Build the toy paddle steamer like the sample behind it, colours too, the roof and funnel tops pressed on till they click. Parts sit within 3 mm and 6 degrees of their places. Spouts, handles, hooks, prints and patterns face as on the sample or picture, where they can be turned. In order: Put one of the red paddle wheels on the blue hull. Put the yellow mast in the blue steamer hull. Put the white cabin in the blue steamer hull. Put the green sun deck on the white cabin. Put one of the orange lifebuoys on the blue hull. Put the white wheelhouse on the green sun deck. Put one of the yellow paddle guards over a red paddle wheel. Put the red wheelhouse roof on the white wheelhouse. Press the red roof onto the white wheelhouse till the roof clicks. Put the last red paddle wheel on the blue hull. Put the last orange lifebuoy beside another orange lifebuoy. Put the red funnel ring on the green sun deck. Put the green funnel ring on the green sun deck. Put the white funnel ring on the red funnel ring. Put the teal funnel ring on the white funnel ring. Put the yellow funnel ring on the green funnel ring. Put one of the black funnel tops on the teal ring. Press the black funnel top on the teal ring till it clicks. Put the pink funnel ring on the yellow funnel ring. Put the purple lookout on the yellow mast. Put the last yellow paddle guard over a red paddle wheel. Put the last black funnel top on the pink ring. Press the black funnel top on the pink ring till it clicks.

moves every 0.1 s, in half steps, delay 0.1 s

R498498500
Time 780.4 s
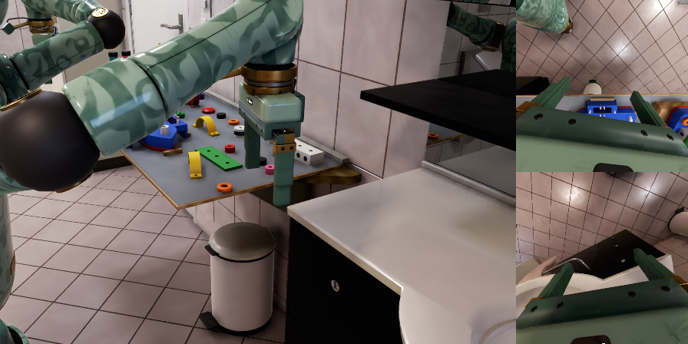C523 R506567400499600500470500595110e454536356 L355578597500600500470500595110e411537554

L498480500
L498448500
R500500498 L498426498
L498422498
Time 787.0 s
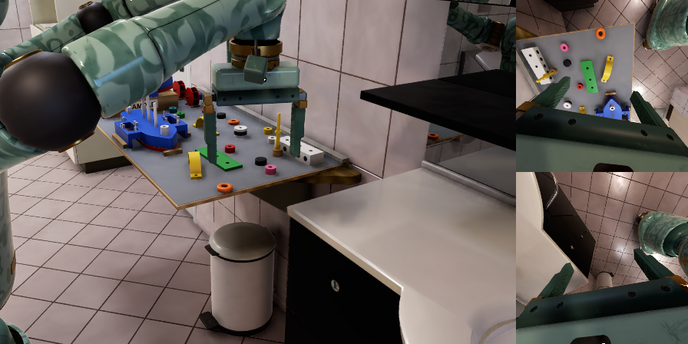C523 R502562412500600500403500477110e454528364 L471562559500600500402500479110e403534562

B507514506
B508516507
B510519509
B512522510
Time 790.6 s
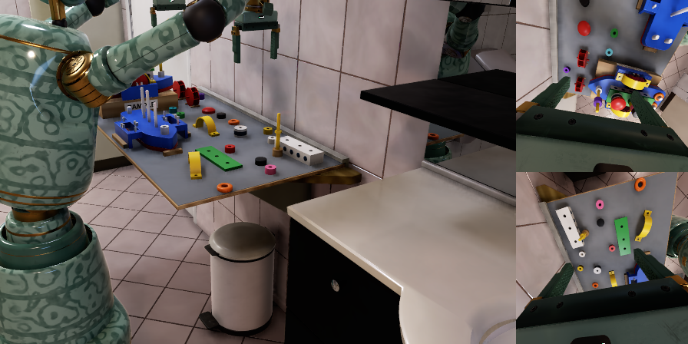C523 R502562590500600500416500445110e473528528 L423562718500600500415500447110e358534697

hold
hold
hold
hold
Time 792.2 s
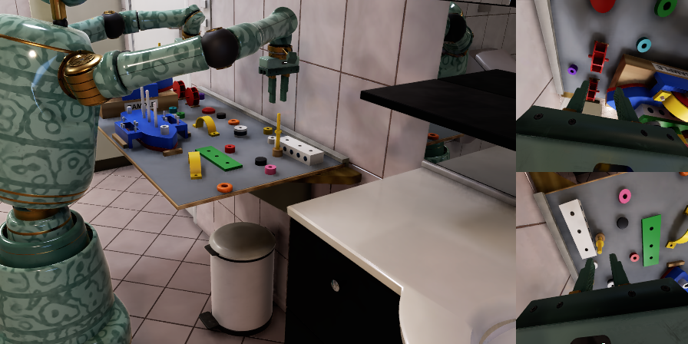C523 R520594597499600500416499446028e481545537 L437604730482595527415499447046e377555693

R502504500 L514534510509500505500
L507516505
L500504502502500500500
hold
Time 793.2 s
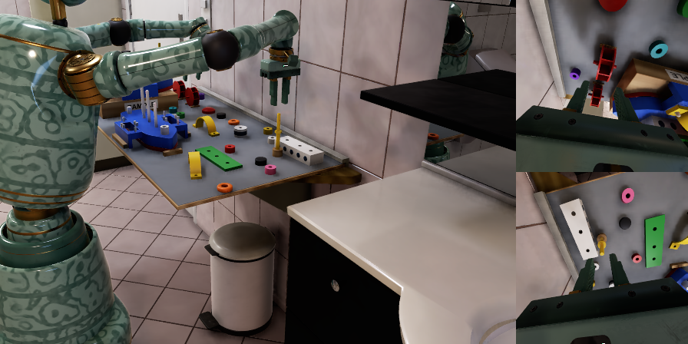C523 R520595597499600500416500446028e481546537 L439609731480593531415500447046e381558691

hold
hold
R498522498500502500500 L498518502
R498546498 L498536502
R500560498 L498544500
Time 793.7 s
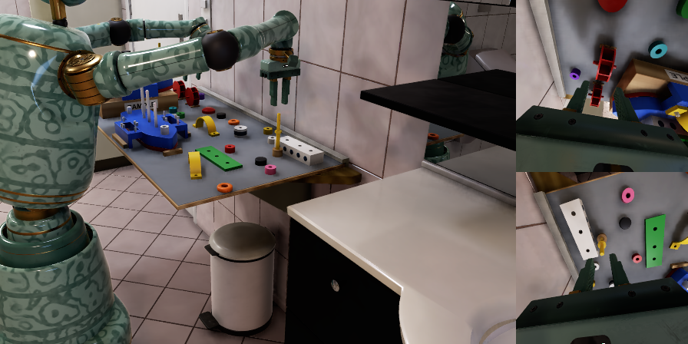C523 R520598597500600500415500447028e481548537 L438611731480593531415500447046e381560691

R500556500 L500540500
R498544500 L498532500
R498530500 L498524498
R498516498
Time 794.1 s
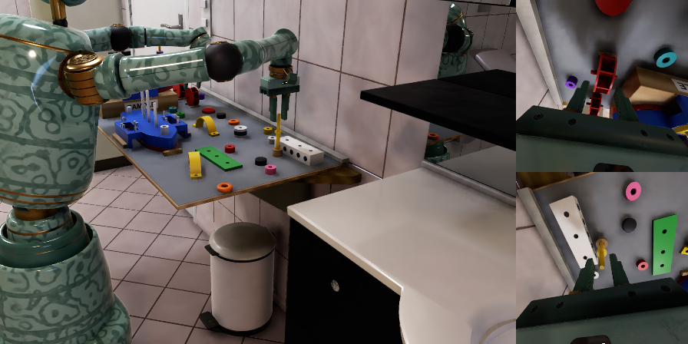C523 R520609597499600500415499447028e482553536 L438619731480593531415500447046e381564691

L500502500
hold
hold
L498498498500500500478
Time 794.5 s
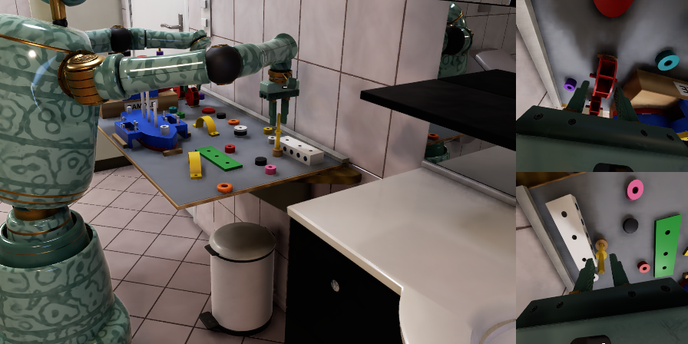C523 R520611597499600500415499447028e482554536 L438620731480593531415500447046e381564691

L498498498
hold
hold
L500496498
L499480496
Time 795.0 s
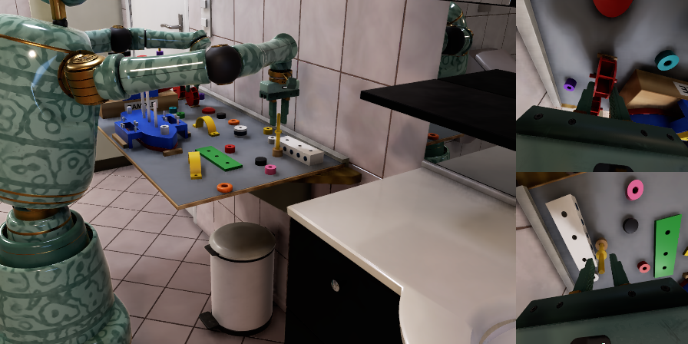C523 R520611597499600500415499447028e482554536 L438620731480593531415500447027e381564691

L498462488
L494454458
L491458426e474458518
L491466408
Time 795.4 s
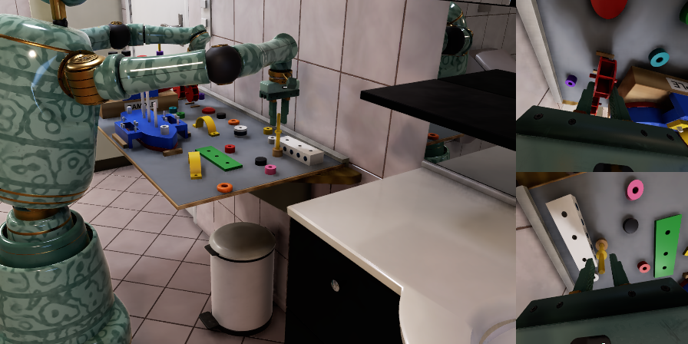C523 R520611597499600500415499447028e482554536 L438612723481593532415500447027e377558694

L490474400
L489478396
L489478395
L489480395
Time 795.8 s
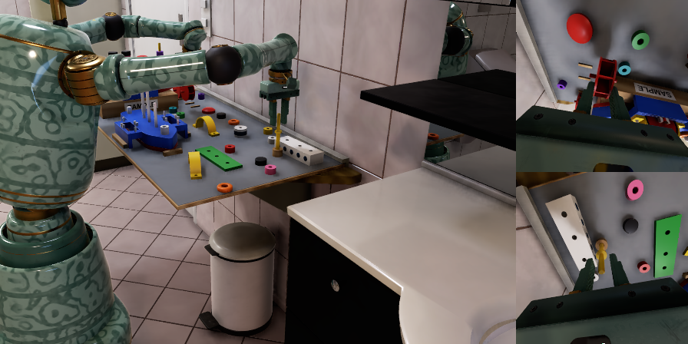C523 R520611597499600500415499447028e482554536 L436608705480593532415500447027e375552694

L489480395
L489478395
L491478394
L491478396
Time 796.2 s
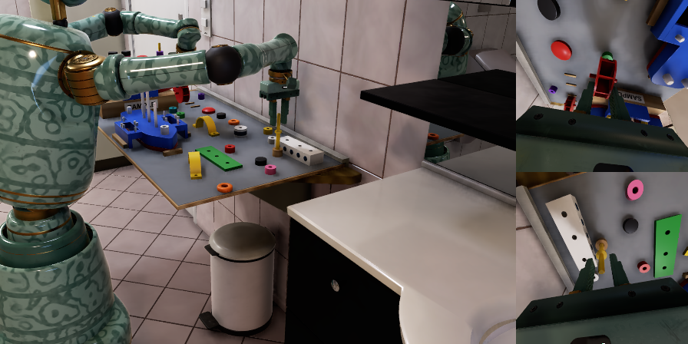C523 R520611597499600500415499447028e482554536 L434603683480593532415500447027e378548691

L491480394
L491482394
L489484396
L491490406
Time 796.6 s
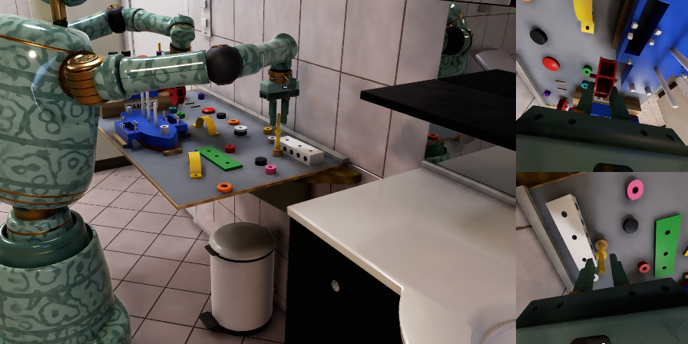C523 R520611597499600500415499447028e482554536 L433600662480593531415500447027e385546684

L492498418e529492463
L493506438e522492471
L496506460
L497506480
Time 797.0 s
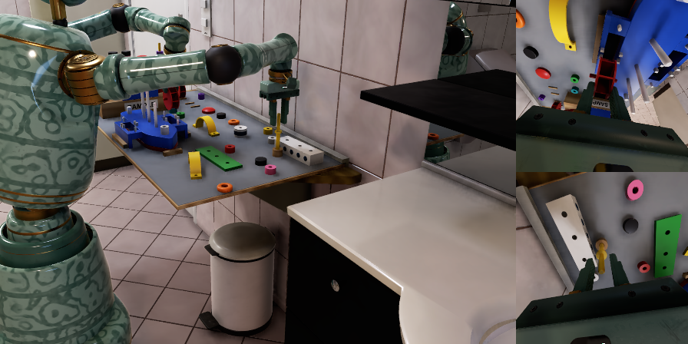C523 R520611597499600500415499447028e482554536 L431600646479593531415499447027e390545678

R500498500
hold
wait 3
L498498500
hold
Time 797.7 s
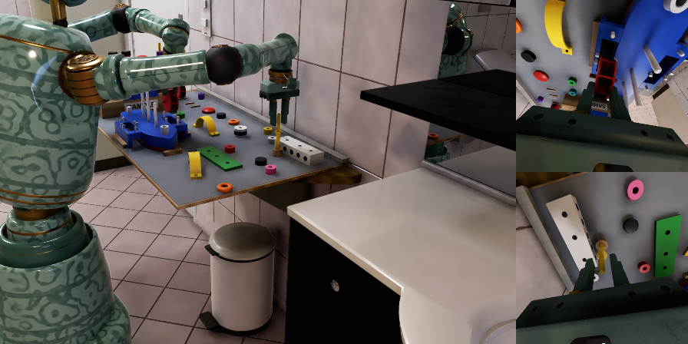C523 R520611597499600500415499447028e482554536 L431600645479593531415499447027e390545678

hold
hold
L498512500
L498526498
L498534498
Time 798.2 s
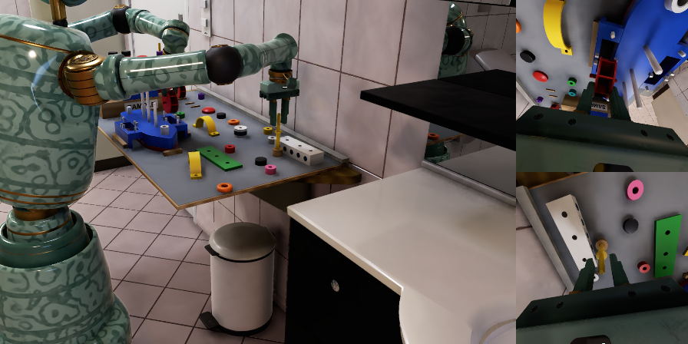C523 R520611597499600500415499447028e482554536 L431603645479593531415499447027e390547678

L500534498
L500532500
L500526500
L498522498
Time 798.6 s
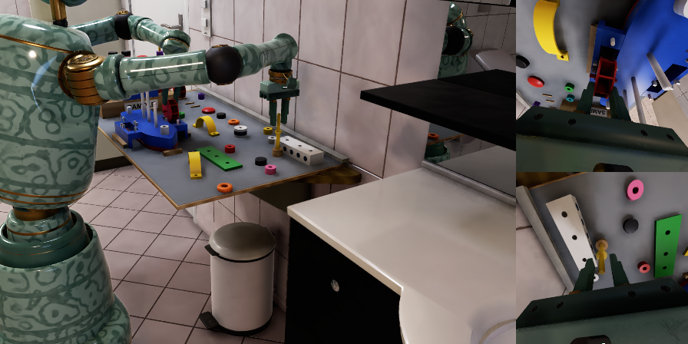C523 R520611597499600500415499447028e482554536 L431610645479593531415499447027e391552679

L498518498
L498514500
L500514500
L500516500
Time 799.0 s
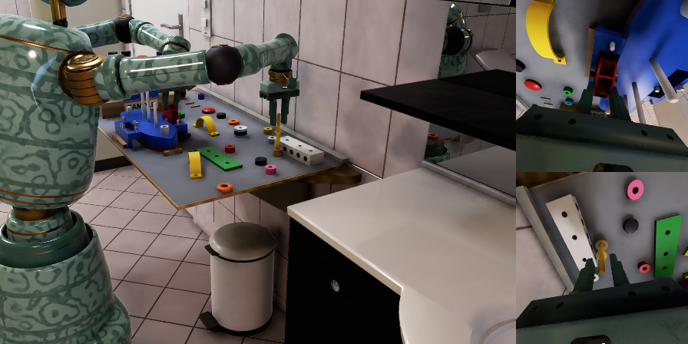C523 R520611597499600500415499447028e482554536 L431614645479593531415499447027e391554679

L498516498
hold
hold
L500500500
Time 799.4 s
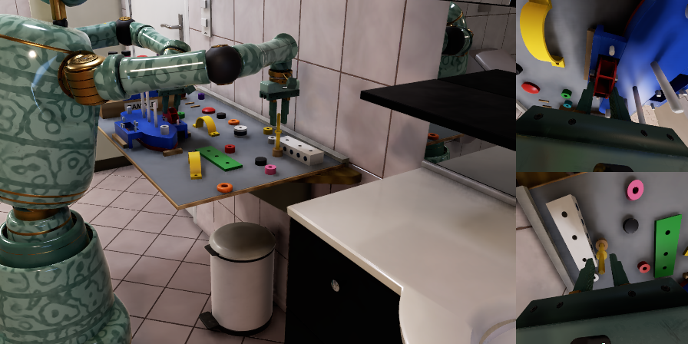C523 R520611597499600500415499447028e482554536 L431616645479593531415499447027e392556679

hold
R498498500500500500480 L500500500500500500532
hold
hold
hold
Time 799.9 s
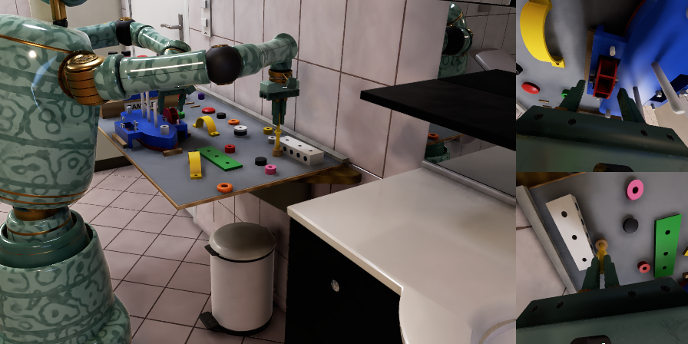C523 R520611597499600500415499447009e482554536 L431616645479593531415499447059e392556679

R500496498 L498494498
R500480498500500500497 L498476500
R498458498500500500506 L500456502500498498500
R488430502 L513442508495492495500
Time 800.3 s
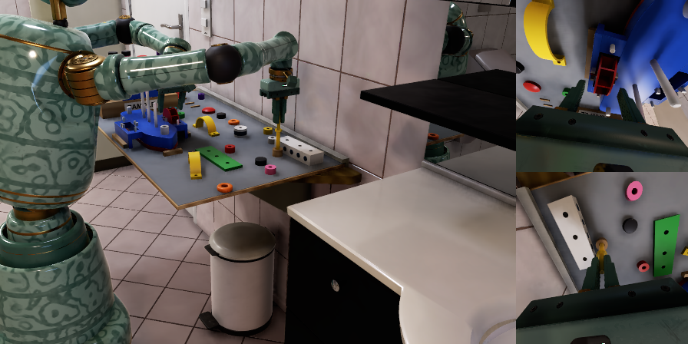C523 R520605597499600500415499447009e482552536 L431610645480593530416500446059e391552679

R474418504 L531444516489486492500
R445432508 L546466526484478488500e490508514
R415458510 L557494530482474484500e494530515
R399476513 L561512532479472483500
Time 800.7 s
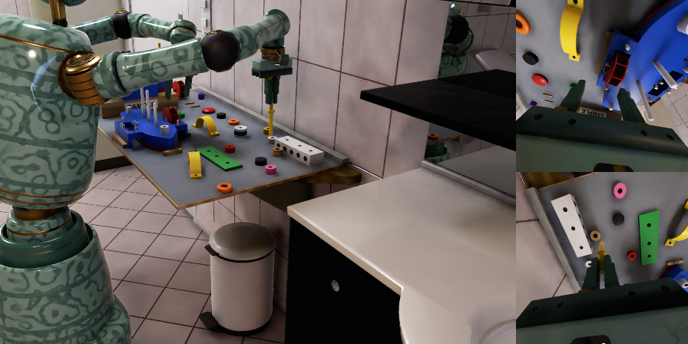C523 R510593599500600500415500447009e480545533 L440604650484597518424500435059e389552681

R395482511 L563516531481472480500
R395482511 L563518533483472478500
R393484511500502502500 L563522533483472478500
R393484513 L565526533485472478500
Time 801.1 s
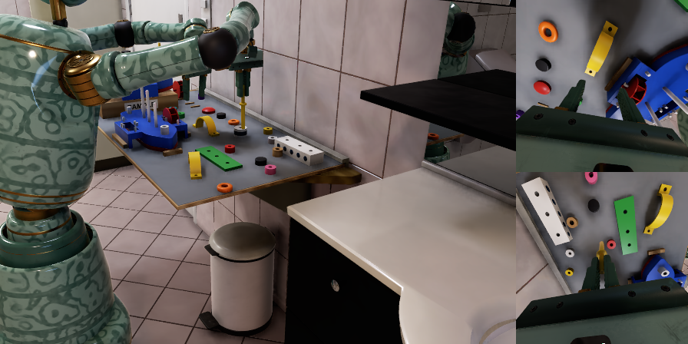C523 R488590601500600500415500447009e480543530 L453608657495600502439499421059e389560683

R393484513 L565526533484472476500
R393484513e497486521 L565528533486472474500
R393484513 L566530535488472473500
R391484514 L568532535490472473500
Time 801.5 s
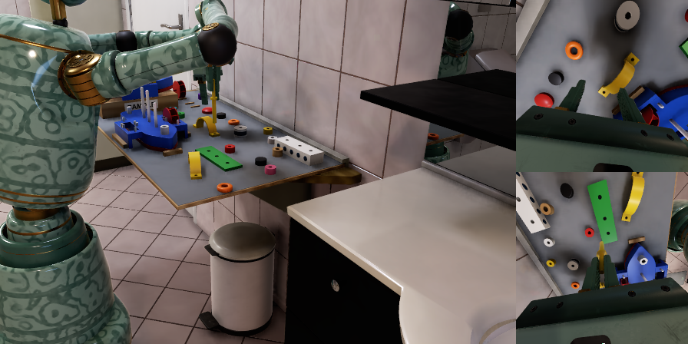C523 R466586604500600500415500447009e479541534 L467614664512599493457499410059e390569682

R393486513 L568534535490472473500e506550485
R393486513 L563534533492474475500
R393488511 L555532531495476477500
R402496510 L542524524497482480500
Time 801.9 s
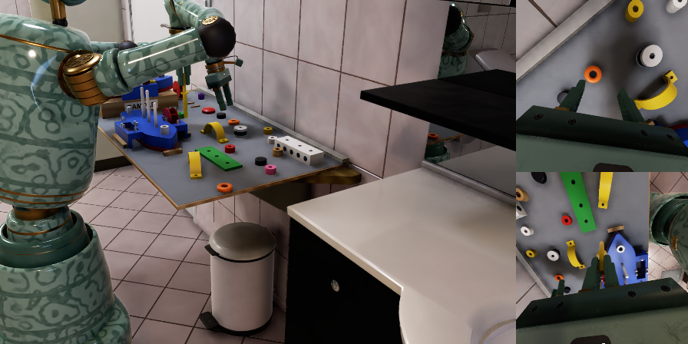C523 R444583607500600500415500447009e478539544 L480621672530595491474499403059e391577678

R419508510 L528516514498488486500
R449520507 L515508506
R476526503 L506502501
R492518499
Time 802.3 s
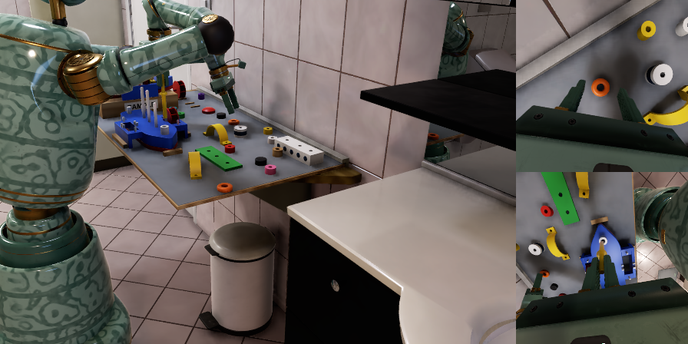C523 R433587609500600500415500447009e478540553 L484624674536593492480499402059e392579676

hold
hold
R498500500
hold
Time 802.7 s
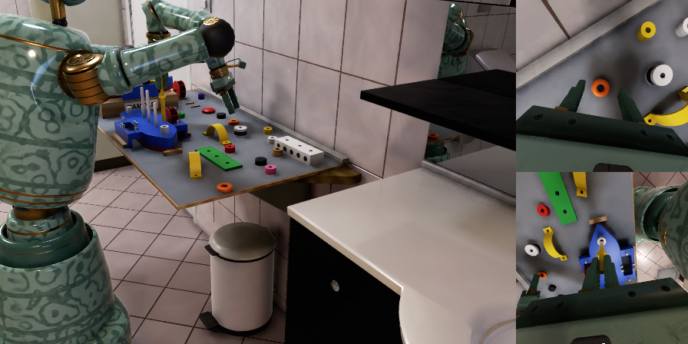C523 R433588608500600500415500447009e478541553 L484624674536593492479499402059e392579676

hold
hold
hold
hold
